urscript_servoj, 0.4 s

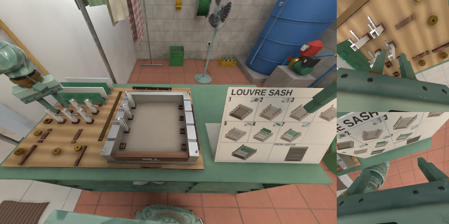R joints 158 73 -118 117 164 -134 93, 401 -363 1058, -1 -1 -100, -1 -100 1, 110. L joints 101 80 -84 97 128 -114 -76, 471 490 901, 0 -1 -100, -77 64 0, 32. Torso joints 218. Base. Head 5 50. Camera 197 7 1246, 64 6 -77, 9 -100 0
servoj([2.7491, 1.2729, -2.0525, 2.0413, 2.8558, -2.3309, 1.6281]) # right
rq_move(0) # right
servoj([1.7651, 1.3994, -1.4740, 1.6853, 2.2310, -1.9881, -1.3222]) # left
rq_move(182) # left
set_torso([0.218])
set_base([0.000, 0.000, 0.0000])
set_head([0.0943, 0.8709])

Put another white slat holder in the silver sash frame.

servoj([2.7503, 1.2725, -2.0529, 2.0408, 2.8573, -2.3324, 1.6289]) # right
servoj([1.7990, 1.3989, -1.5192, 1.4427, 2.2068, -1.9701, -0.9298]) # left
set_base([0.000, 0.000, 0.0003])
